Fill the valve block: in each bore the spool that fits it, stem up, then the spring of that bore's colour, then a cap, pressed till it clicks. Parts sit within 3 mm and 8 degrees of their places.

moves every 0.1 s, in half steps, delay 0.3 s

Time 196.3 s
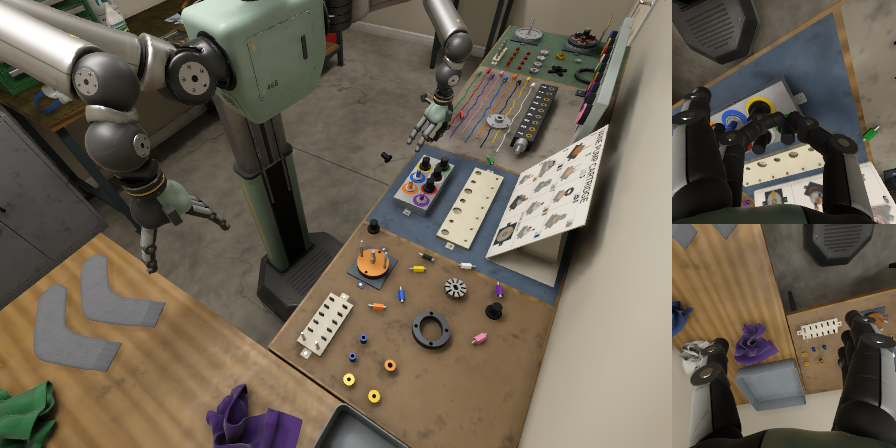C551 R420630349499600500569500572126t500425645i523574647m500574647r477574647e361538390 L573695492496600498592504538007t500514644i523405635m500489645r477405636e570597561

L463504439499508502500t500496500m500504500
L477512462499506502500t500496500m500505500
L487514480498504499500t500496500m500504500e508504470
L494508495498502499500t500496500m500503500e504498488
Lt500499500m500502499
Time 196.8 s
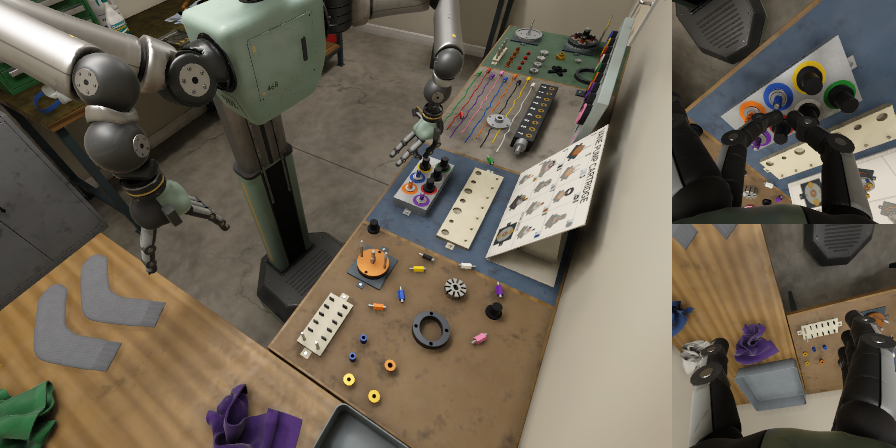C551 R420630349499600500569500572126t500425645i523574647m500574647r477574647e361538390 L562695473496600499595504530000t500510645i523397628m500493646r477398630e578598542

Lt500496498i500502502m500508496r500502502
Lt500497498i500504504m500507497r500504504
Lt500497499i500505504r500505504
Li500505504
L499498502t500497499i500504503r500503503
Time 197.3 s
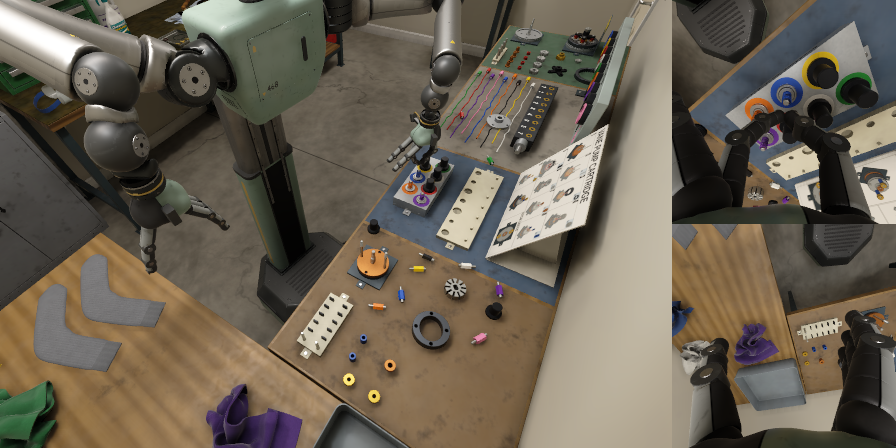C551 R420630349499600500569500572126t500425645i523574647m500574647r477574647e361538390 L562697472496600498596504529000t500509645i523398629m500495646r477398630e578598540

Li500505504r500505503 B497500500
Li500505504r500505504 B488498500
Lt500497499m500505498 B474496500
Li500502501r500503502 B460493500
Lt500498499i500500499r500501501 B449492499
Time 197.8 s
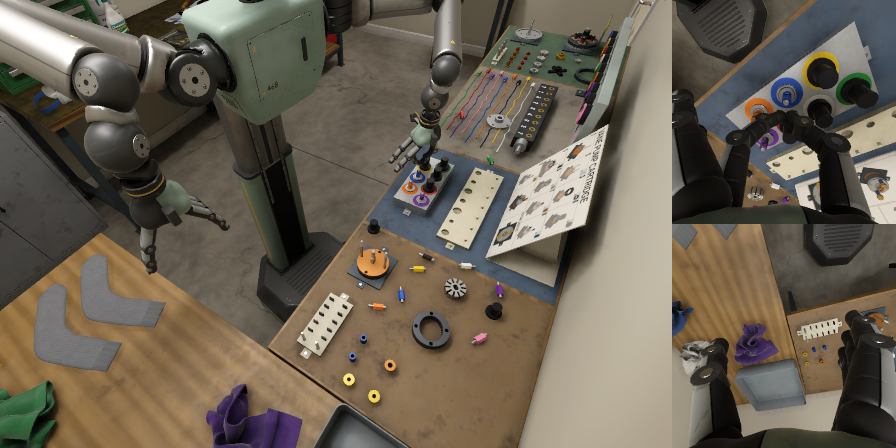C551 R420631350499600500569500572126t500425645i523574647m500574647r477574647e359538392 L561697473496600498596505529000t500509645i523406636m500495646r477406636e576598541

Li500500499 B443491499
Li500501501m500504498r500501500 B441491499
Lr500498498 B442491500
Lr500498498 B448491500
Lr500501500 B459493499
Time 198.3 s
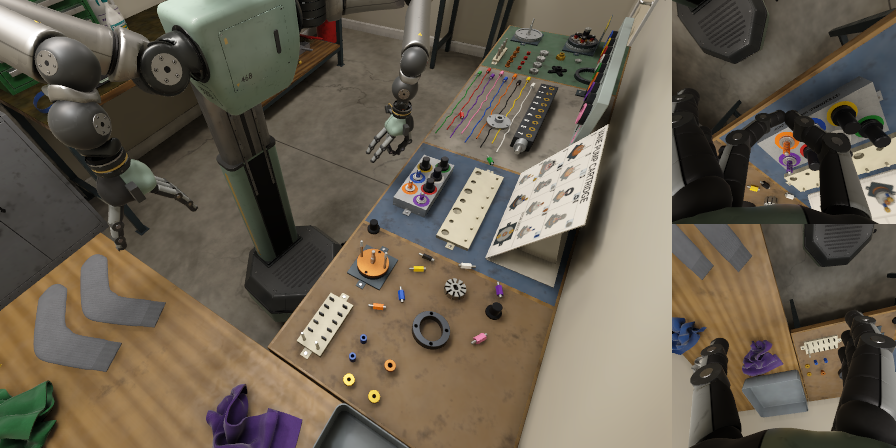C551 R395630367500600500569500572126t500425645i523574647m500574647r477574647e336538408 L537696489497600498596504529000t500509645i523408637m500495646r477408638e554598557

Lr500502501 B470495499
Li500499499 B484498500
Li500499499 B493501501
B491506503
Li500501500 B481512507
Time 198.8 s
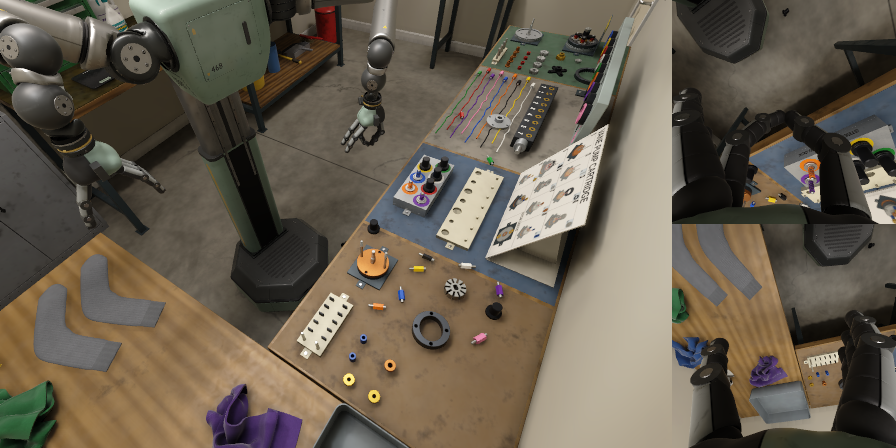C551 R377630378500600500569500572126t500425645i523574647m500574647r477574647e319538418 L519696501497600498596504529000t500509645i523409638m500495646r477409638e537598568

B470519511
B461524513
B453529515
B447532518
B445533519
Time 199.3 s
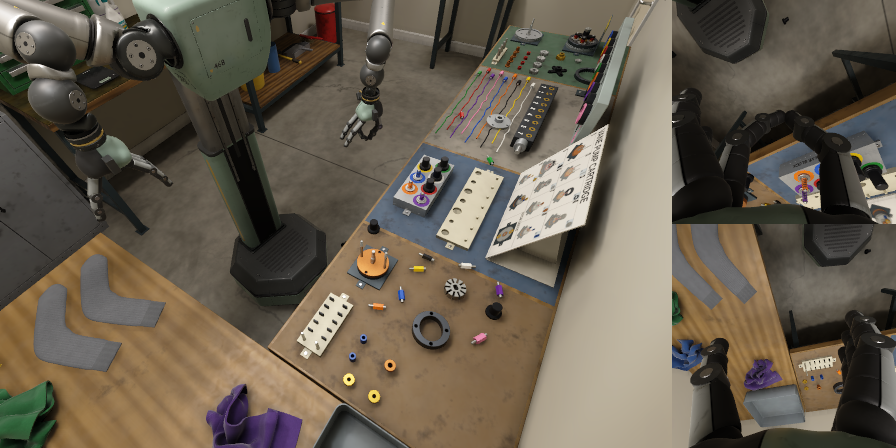C551 R379631393499600500567500574126t500425645i523574647m500574647r477574647e318538431 L517697520496600498595504532000t500509645i523410638m500495646r477409638e532598586

B446533519
B446533519
B450530517
B456527515
Lt500499498 B462523514
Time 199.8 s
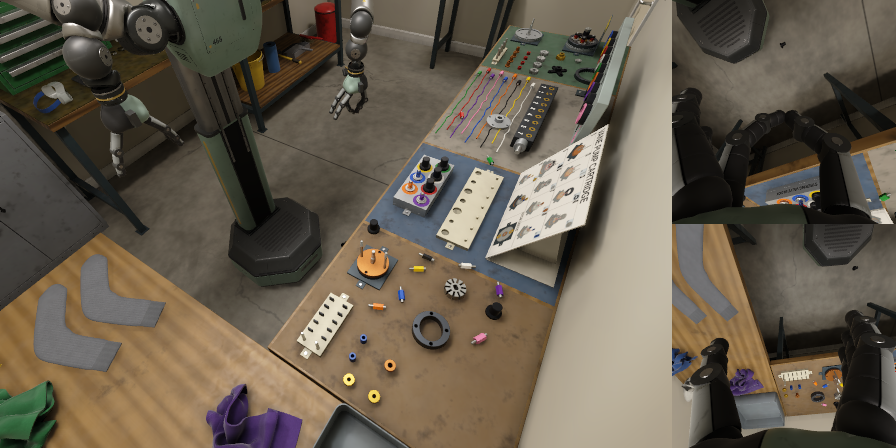C551 R379630426499600500561500579126t500425645i523574647m500574647r477574647e315538458 L507697562496600498592504539000t500509645i523410638m500495646r477409638e517598628

B470518511
Lm500503498 B480512507
Lt500498499 B490507503
hold
Lm500503499
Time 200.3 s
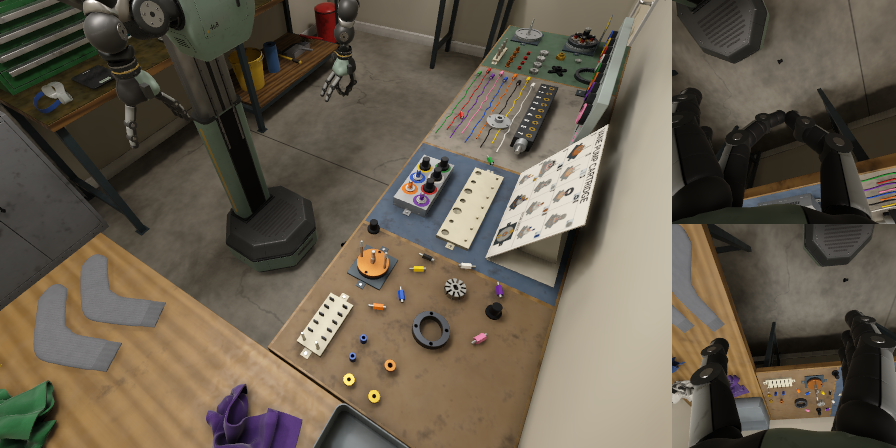C551 R377630444499600499558501581126t500425645i523574647m500574647r477574647e312538475 L499696586497600497591504542000t500510644i523410638m500495646r477409638e506598654

hold
hold
hold
hold
hold
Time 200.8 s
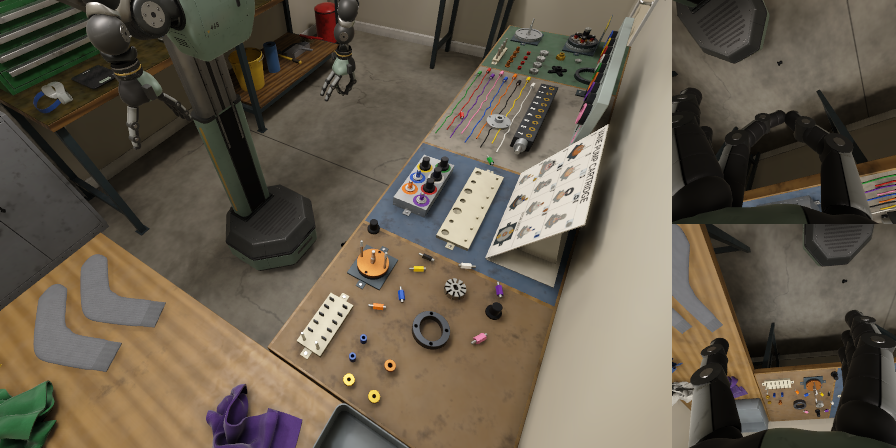C551 R377631443499600500558500581126t500425645i523574647m500574647r477574647e312538476 L500697585496600498590504542000t500510644i523410638m500495646r477409638e506598655

hold
hold
hold
R496500503 L497500501
R496504504e501506498 L498506504e500508500
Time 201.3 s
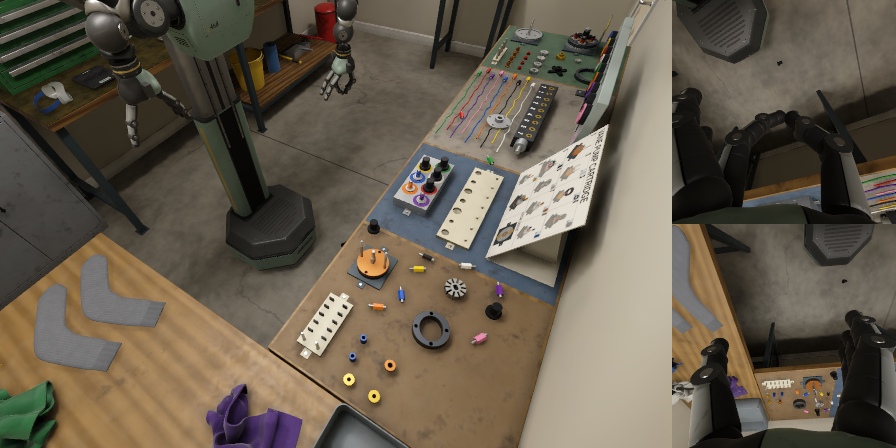C551 R377630444499600500558500581126t500425645i523574647m500574647r477574647e312538476 L499697585496600497590504542000t500510644i523410638m500495646r477409638e506598655

R498512504e503514499 L498512504e500514500
R499520502e504522497 L498520504e501522498
R499524502e503526499 L499526502m500504499e501528498
R499532502e503532499 L500532500e501534498
R497538501e503538499 L498536499e501538498
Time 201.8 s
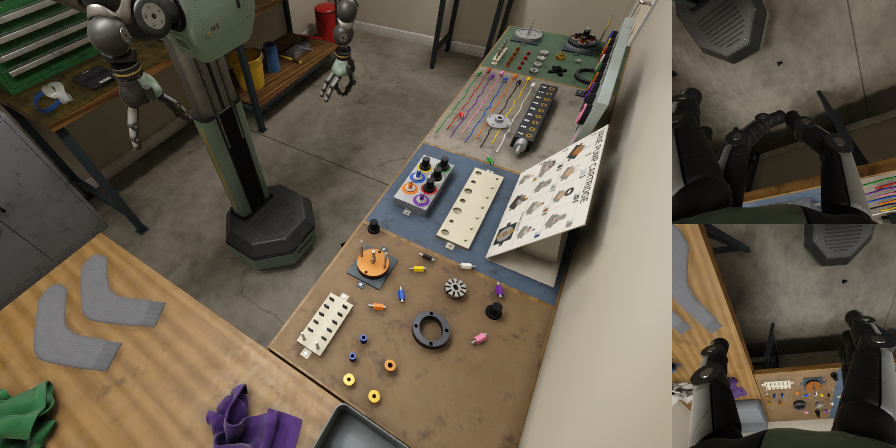C551 R377634444499600500558500581126t500425645i523574647m500574647r477574647e312541476 L499700586496600498590504542000t500510644i523410638m500495646r477409638e506601655

R497544501e502544496 L497542501e501542498
R497546501e503546495 L498548504e501546498
R498550504e503546495 L499550502e501548498
R498546504e502544496 L499546502e501546498
R499542502e502542496 L499544502e501544498
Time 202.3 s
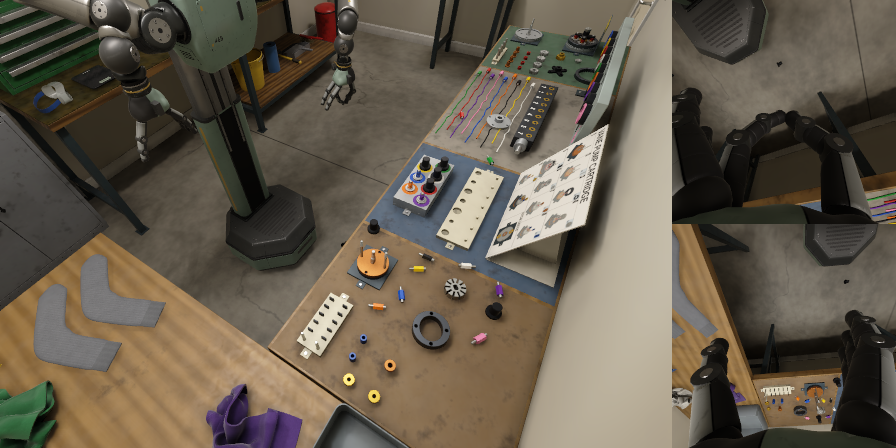C551 R377646444499600500558500581126t500425645i523574647m500574647r477574647e312552475 L499712586496600498590504542000t500510644i523410638m500496646r477409638e506612655

R497540501e502542496 L499542502e501542498
R497538501e503540499 L499536502e501540498
R499538502e503540499 L499536502e500540500
R499538502e503540499 L499540502e501542498
R498542504e504542497 L497544501e501542498
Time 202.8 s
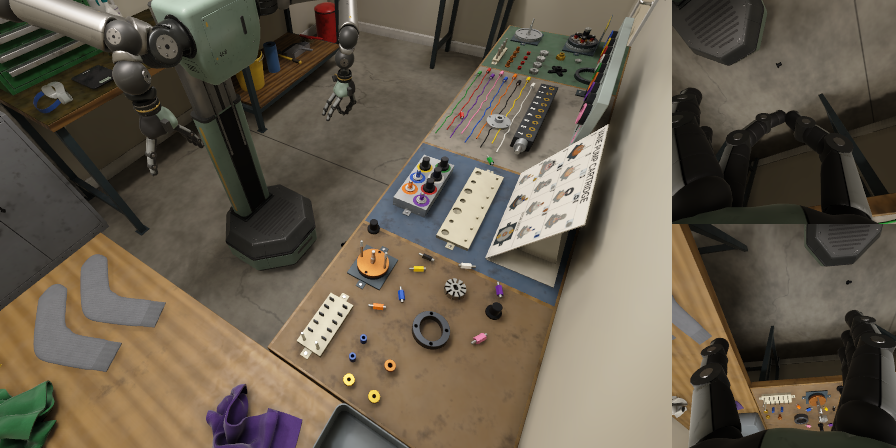C551 R377658444499600500558500581126t500425645i523574647m500574647r477574647e312564475 L499724585497600497591504542000t500510644i523410638m500496646r477409638e506624655

R499540502e503540499 L497540501e501540498
R497540501e503542499 L499540502e500542500
R497542501e501544498 L499542502e500544500
R498542504e501544498 L499542502e501544498
R499542502e504542497 L499542502e501542498
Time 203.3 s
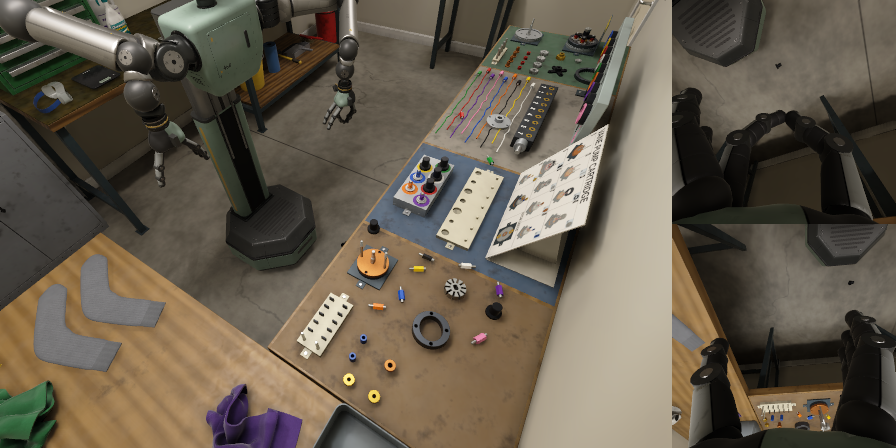C551 R377670444499600500558500581126t500425645i523574647m500574647r477574647e312575475 L499736585496600497590504542000t500510644i523410638m500496646r477409638e506635655

R497540501e503542499 L499540502e501544498
R497540501e501542498 L499542502e501544498
R499540502e502542496 L497542501e501542498
R498540504e504540497 L497540501e501542498
R499538502e503538499 L499536502e500540500
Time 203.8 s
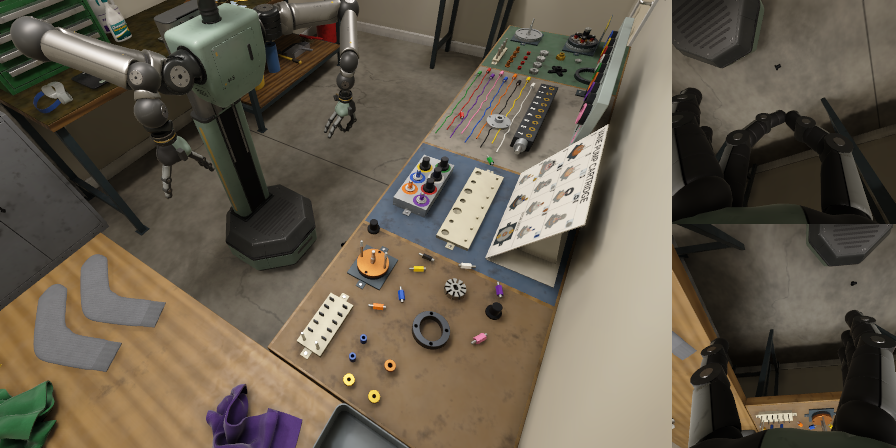C551 R377681444499600500558500581126t500425645i523574647m500574647r477574647e312587475 L499748586496600498590504542000t500510644i523410638m500496646r477409638e506647655

R499538502e503540499 L499536502e500540500
R499540502e503542499 L499540502e501542498
R497544501e501544498 L499544502e501544498
R497540501e501542498 L500542500e501542498
R499540502e501542498 L499542502e501542498
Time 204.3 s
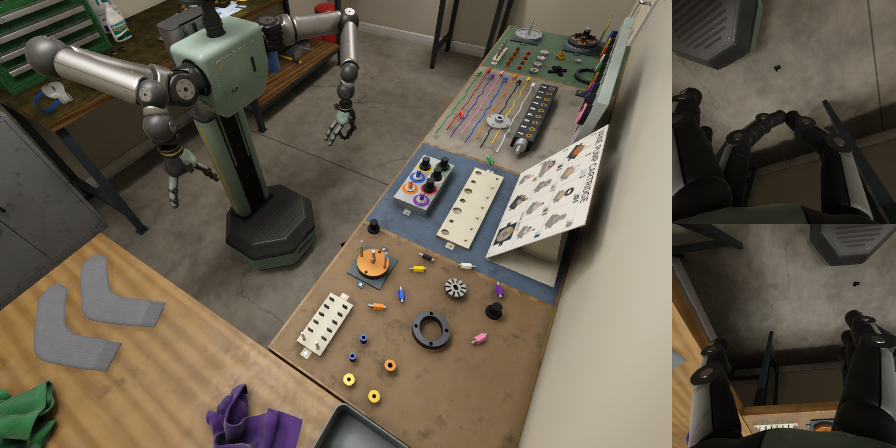C551 R377693444499600500558500581126t500425645i523574647m500574647r477574647e312599475 L499759586496600498590504542000t500510644i523410638m500496646r477409638e506658655

R499540502e503542499 L499540502e501542498
R498542504e503542499 L499540502e500544500
R499540502e503542499 L500540500e501544498
R497542501e501542498 L497542501e501544498
R497540501e501542498 L497542501e501542498
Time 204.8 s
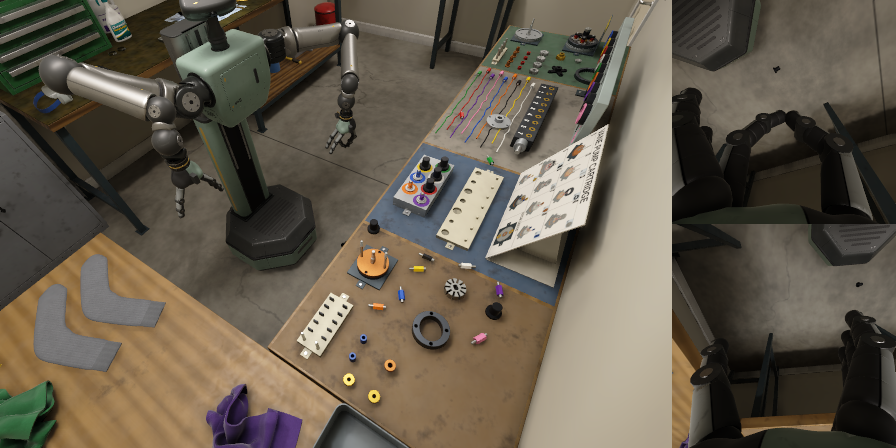C551 R377703444499600500558500581126t500425645i523574647m500574647r477574647e312610475 L499769586496600497590504542000t500510644i523410638m500496646r477409638e506670655

R499540502e501542498 L499542502e501542498
R499540502e503542499 L500540500e500542500
R499540502e503542499 L499540502e500542500
R499542502e503542499 L499542502e500544500
R499544502e502544496 L499544502e501546498
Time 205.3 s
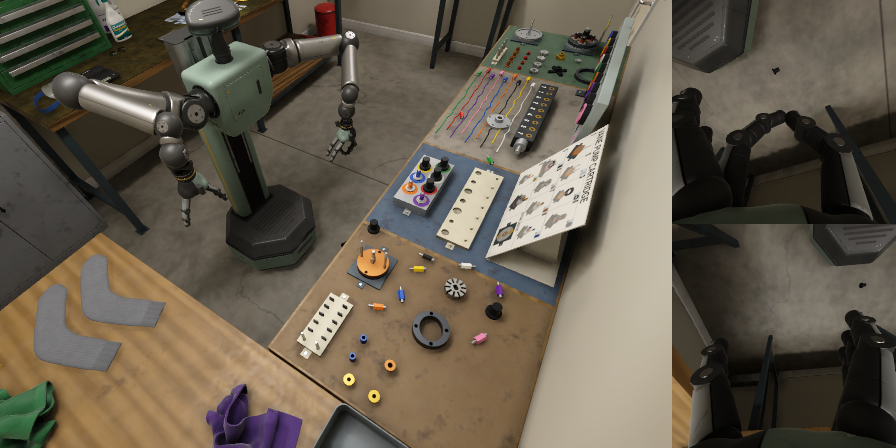C551 R377715444499600500558500581126t500425645i523574647m500574647r477574647e312622475 L499781585496600497590504542000t500510644i523410638m500496646r477409638e506682655

R497540501e501542498 L500540500e501542498
R497536501e502540501 L499536502e501540498
R499530502e503538504 L497530501e500538500
R499522502e503530504 L499524502e500530500
R499516502e502518501 L500516500e500520500
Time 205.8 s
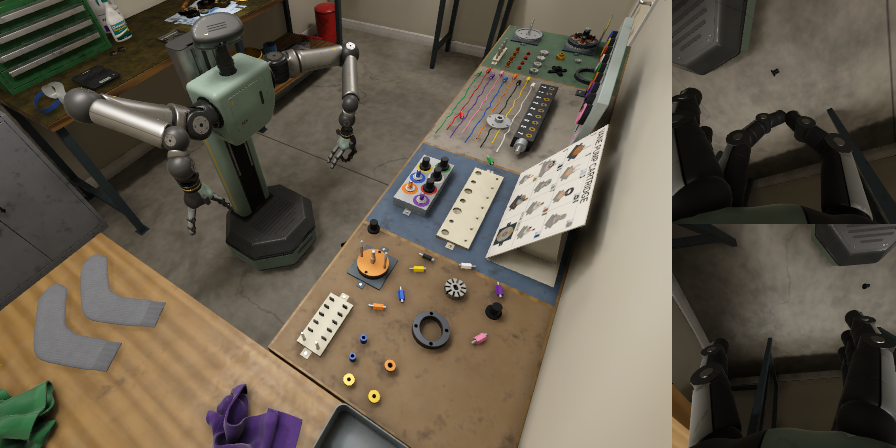C551 R377727444499600500558500581126t500425645i523574647m500574647r477574647e312633475 L499793586496600498590504542000t500510644i523410638m500496646r477409638e506693655

R499510502e502510496 L500510500e501512498
Re502504496
hold
hold
R499502502 L497502501
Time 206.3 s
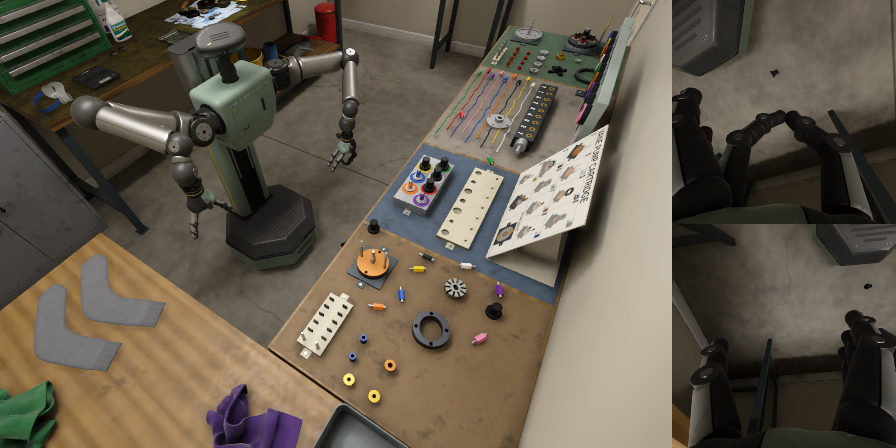C551 R377730444499600500558500581126t500425645i523574647m500574647r477574647e312638476 L499796586496600497590504542000t500510644i523410638m500496646r477409638e506698655

R497508501e501506498 L497506501e501506498
R497514501e501514498 L499512502e501514498
R499518502e503520499 L499518502e500520500
R499524502e503526499 L499526502e500526500
R499532502e503534499 L500532500e501534498
R499538502e501540498 L500538500m500503498e501540498
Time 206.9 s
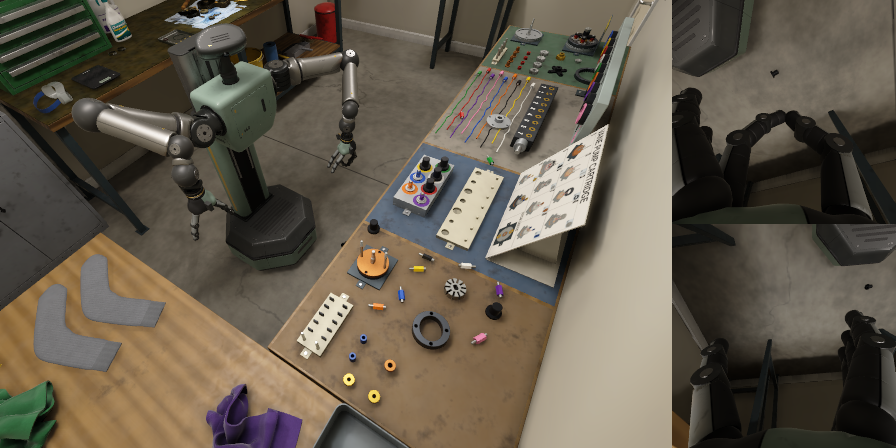C551 R377734444499600500558500581126t500425645i523574647m500574647r477574647e312641476 L499800586496600497590504542000t500510644i523410638m500496646r477409638e506701655

R499542502e502542496 L500542500e501542498
R497548501e503544495 L499548502e501546498
R497548501e503544495 L499548502e501544498
R499544502e502544496 L499546502e501544498
R499542502e502544496 L499544502e501544498
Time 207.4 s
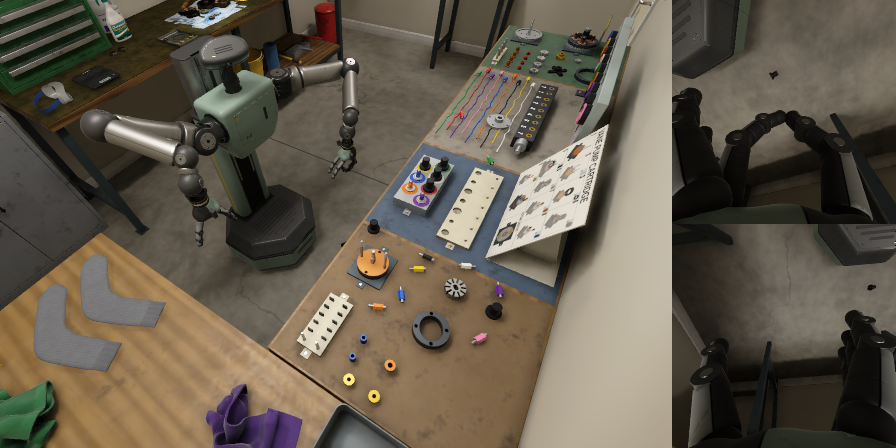C551 R377746444499600500558500581126t500425645i523574647m500574647r477574647e312652475 L499812586496600498590504542000t500510644i523410638m500495646r477409638e506711655

R499540502e501542498 L499540502e501542498
R499540502e503540499 L500540500e501542498
R500540500e503540499 L500540500e501542498
R498540499e503542499 L499540502e500542500
R497542501e501544498 L497542501e500544500
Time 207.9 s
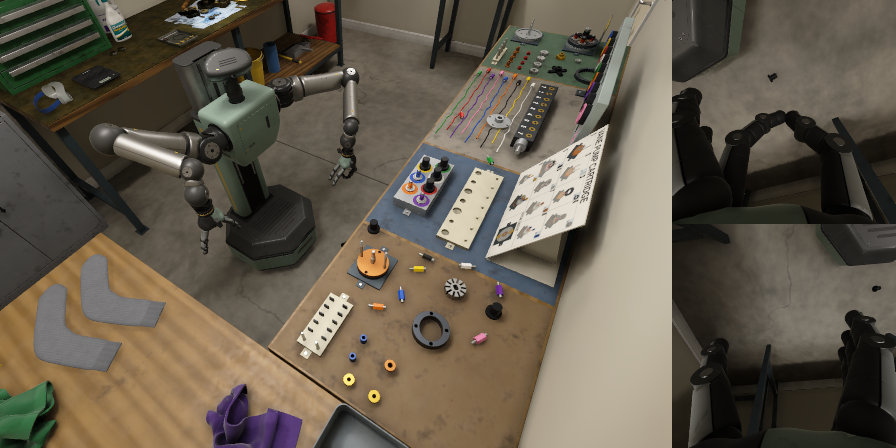C551 R377756444499600500558500581126t500425645i523574647m500574647r477574647e312663475 L499823586496600497590504542000t500510644i523410638m500495646r477409638e506723655

R499540502e501542498 L497540501e500542500
R499540502e501542498 L500542500e501542498
R499540502e503540499 L500540500e501542498
R499538502e503540499 L499538502e500542500
R499538502e503540499 L499536502e500540500
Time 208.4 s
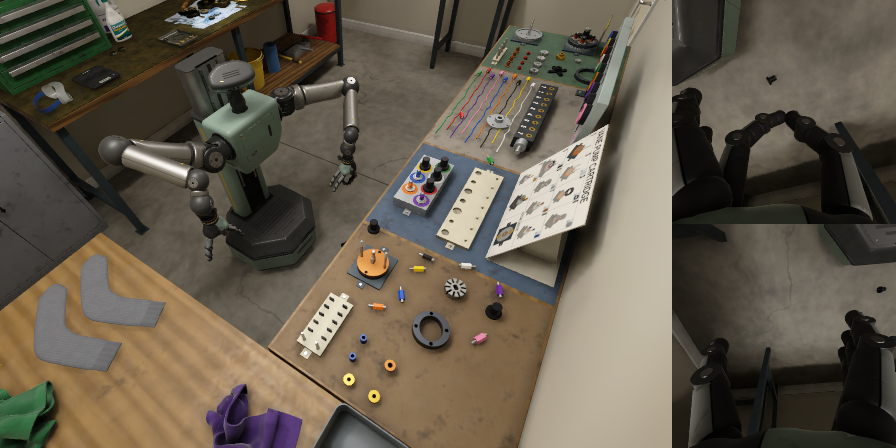C551 R377768444499600500558500581126t500425645i523574647m500574647r477574647e312675475 L499834586497600497590504542000t500510644i523410638m500495646r477409638e506735655

R499540502e501542498 L499542502e501542498
R497542501e501542498 L500542500e501542498
R498540499e503540499 L500540500e501540498
R500540500e503540499 L500540500e501542498
R499540502e501542498 L499540502e500544500
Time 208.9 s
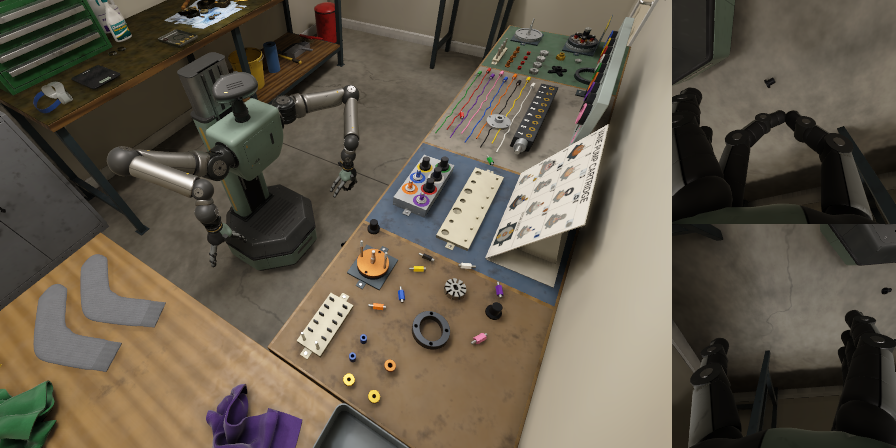C551 R377779444499600500558500581126t500425645i523574647m500574647r477574647e312686475 L499845586496600498590504542000t500510644i523410638m500495646r477409638e506746655

R499540502e501542498 L499540502e500542500
R499536502e502540501 L500536500e500538500
R499540502e503542499 L500540500e501542498
R500542500e501544498 L499544502e501544498
R498544499e501544498 L500544500e501544498
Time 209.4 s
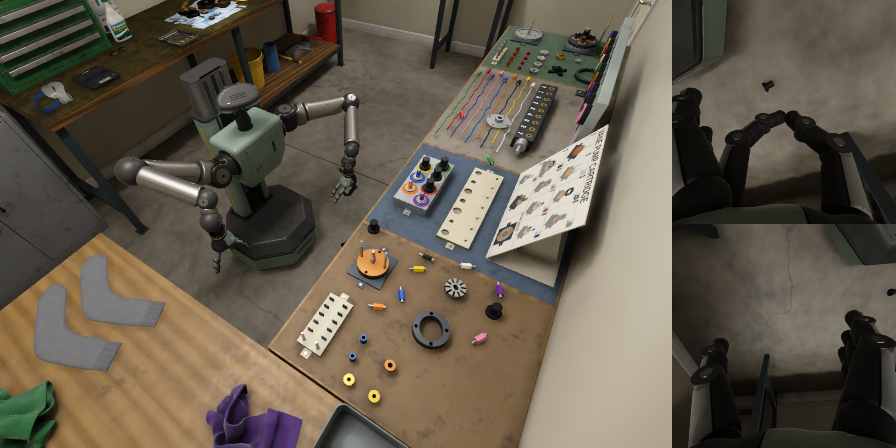C551 R377791444499600500558500581126t500425645i523574647m500574647r477574647e312697475 L499857586497600497590504542000t500510644i523410638m500495646r477409638e506757655

R497542501e501544498 L500542500e500546500
R499540502e501542498 L500540500e500544500
R499540502e503540499 L499540502e500542500
R499540502e503540499 L497538501e501540498
R499542502e501542498 L497542501e501542498
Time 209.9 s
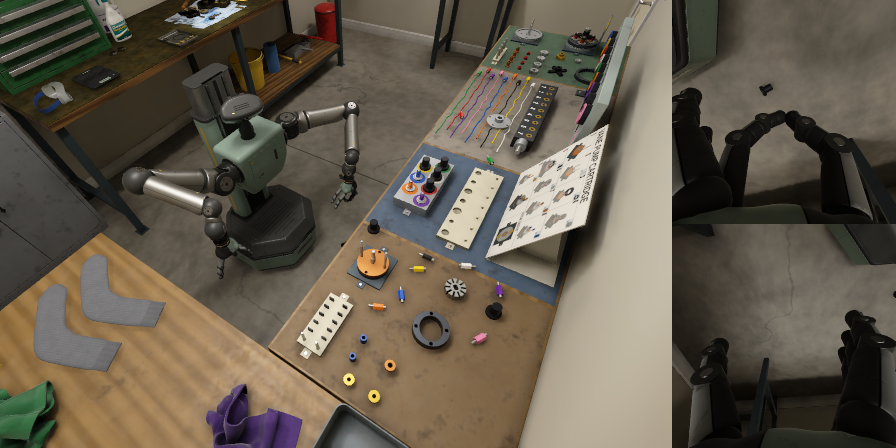C551 R377803444499600500558500581126t500425645i523574647m500574647r477574647e312709475 L499869586496600498590504542000t500510644i523410638m500495646r477409638e506769655

R500540500e501542498 L500542500e501542498
R500540500e503540499 L500540500e500542500
R499540502e503540499 L500540500e500542500
R499538502e501540498 L499540502e500542500
R499536502e500540500 L500536500e500538500
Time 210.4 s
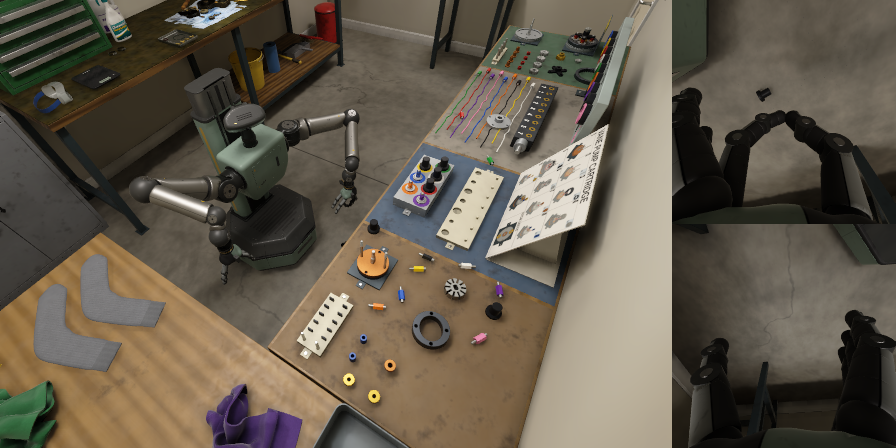C551 R377813444499600500558500581126t500425645i523574647m500574647r477574647e312721475 L499880586497600497590504542000t500510644i523410638m500495646r477409638e506780655

R500536500e502540501 L500536500e500538500
R498534499e501540503 L500534500e500540500
R498528499e502536505 L500528500e499536502
R499522502e501526503 L500522500e500528500
R499516502e501516498 L499516502e500518500
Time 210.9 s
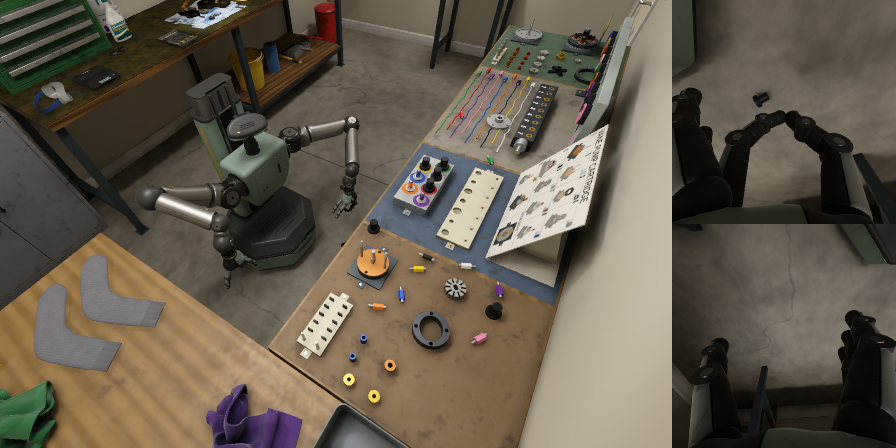C551 R377825444499600500558500581126t500425645i523574647m500574647r477574647e312732475 L499891586496600497590504542000t500510644i523410638m500495646r477409638e506791655

R499508502e502508496 L500510500
Re501504498
hold
R500500500
hold
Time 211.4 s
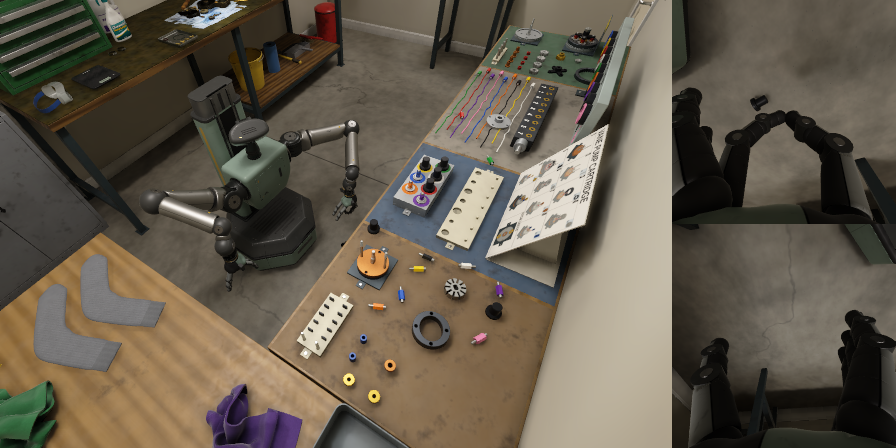C551 R377828444499600500558500581126t500425645i523574647m500574647r477574647e312736476 L499894586496600497590504542000t500510644i523410638m500495646r477409638e506796655

hold
L498510495501486507500i500499500m500503499
L496520489501472516500t500505501i500496497m500494501r500496498
L497524487499466520500t500515501i500492494m500482501r500492494
L498522486499466520500t500520501i500490492m500477501r500489492
L498522486500466518500i500491493
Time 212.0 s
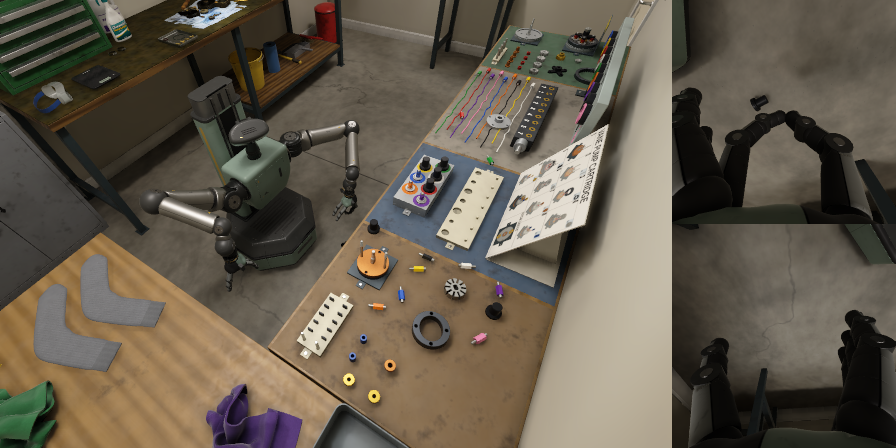C551 R377828444499600500558500581126t500425645i523574647m500574647r477574647e312736476 L499896584491600497585509551000t500510644i523408637m500495646r477408637e506797654

L498522486500466518500i500495497
L497524487500466518500i500497498
L497524487500468518500t500502500
L497522487499468520500
L497522487499466520500
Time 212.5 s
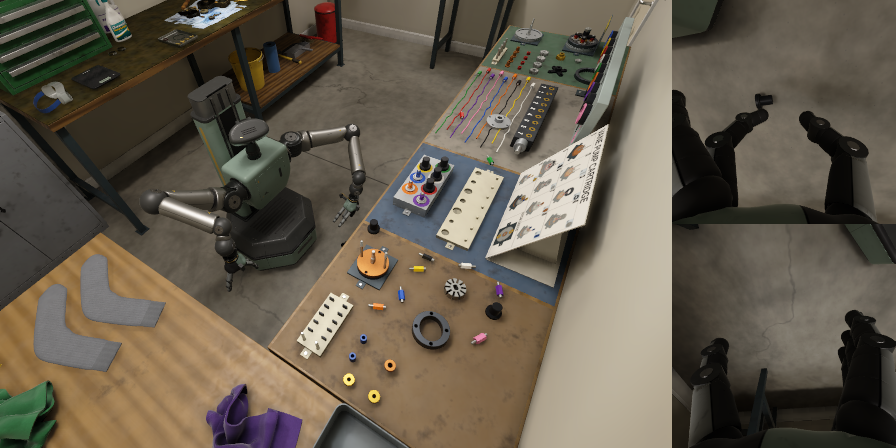C551 R377828444499600500558500581126t500425645i523574647m500574647r477574647e312736476 L498902580475596492562522575039t500529645i523397629m500472647r477397629e506801652

L497524487500466518500
L497524487500468518500
L497522487500466518500e498514499
L497522487500466518500
L497522487500468518500
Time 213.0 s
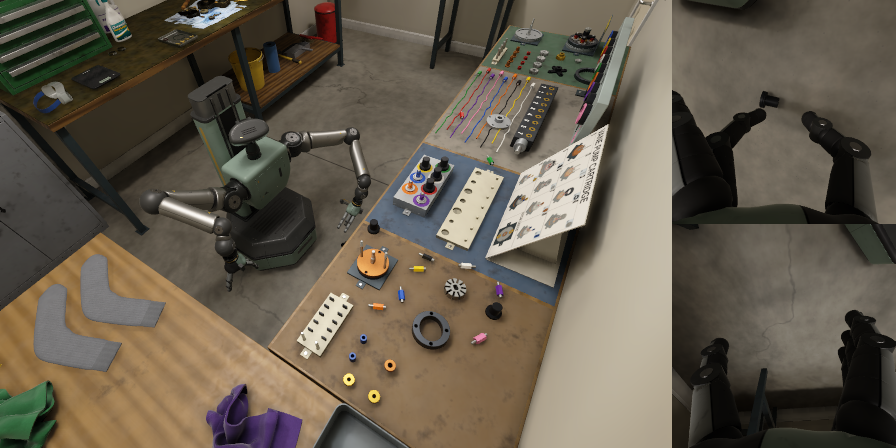C551 R377828444499600500558500581126t500425645i523574647m500574647r477574647e312736476 L497909577462591482531531590040t500530645i523397629m500472647r477397629e506807651

L496524489500466518500
L496524489500466518500
L496524489500466518500
L497524487500466518500
L497522487499466520500
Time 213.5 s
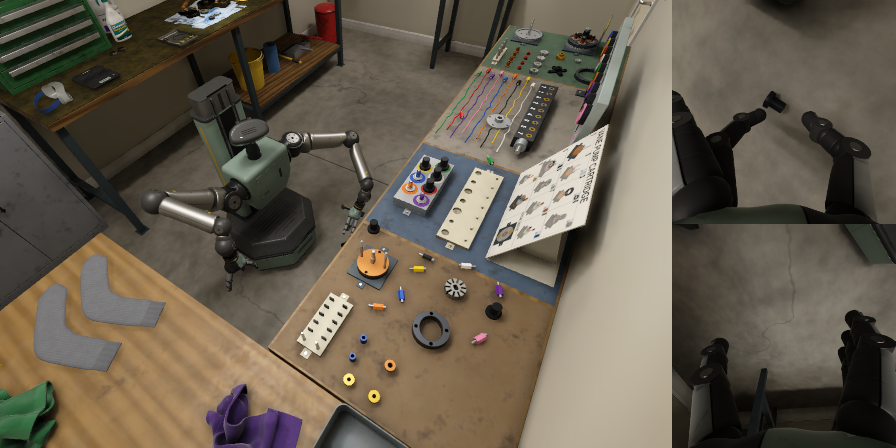C551 R377828444499600500558500581126t500425645i523574647m500574647r477574647e312736476 L496915573454584471499532595040t500530645i523397629m500472647r477397629e504812652

L495522487497468519500
L495524488498468517500
L495524488500466518500
L497524487500466518500
L495522487500466518500
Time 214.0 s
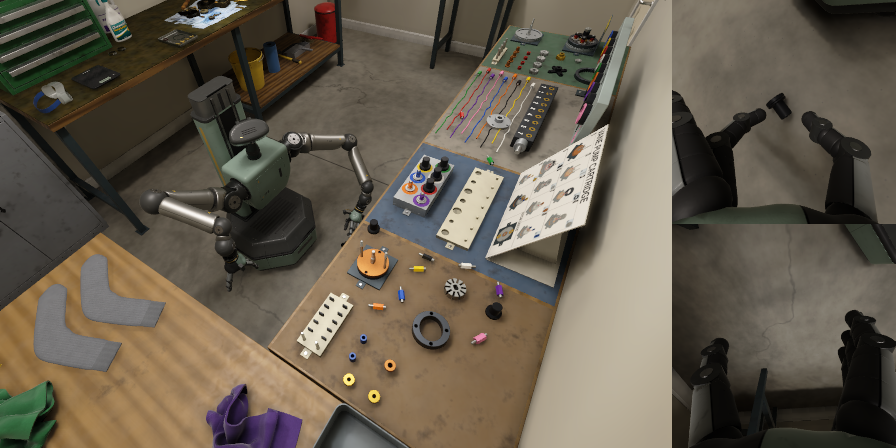C551 R377828444499600500558500581126t500425645i523574647m500574647r477574647e312736476 L495922569451574454461528588040t500530645i523397629m500472647r477397629e501819654

L495522488500466518500
L495522488500466518500
L495524487500466518500
L495524487500466518500
L495522488500468518500
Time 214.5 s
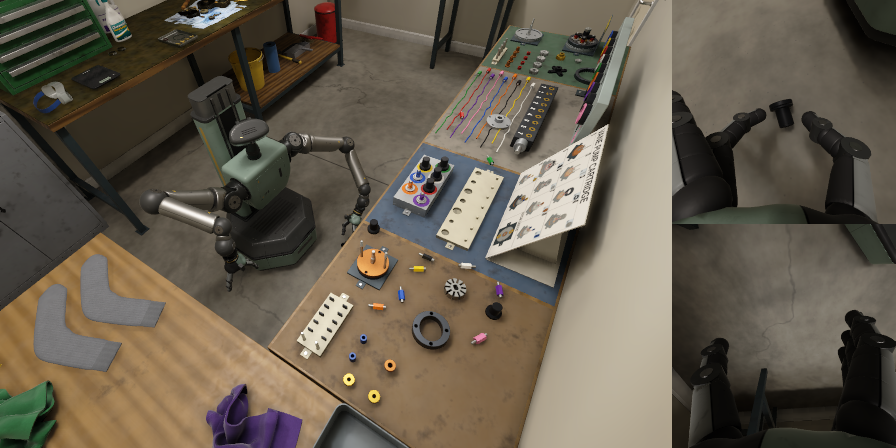C551 R377828444499600500558500581126t500425645i523574647m500574647r477574647e312736476 L494927566455567441434519572040t500530645i523397629m500472647r477397629e497826657

L496512494499480511500e491510505
hold
hold
hold
L497516501
